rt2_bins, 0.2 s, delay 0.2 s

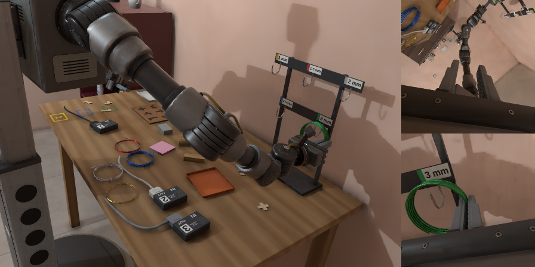R 641 -629 984, 99 -11 0, -11 -99 0, 3. L 377 128 988, 0 -100 1, 51 0 86, 32. Base. Camera -292 -1041 1462, 61 65 -46, 75 -65 7

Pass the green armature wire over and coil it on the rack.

0 129 128 116 128 128 128 255 128 128 128 128 128 128 180 128 128 128
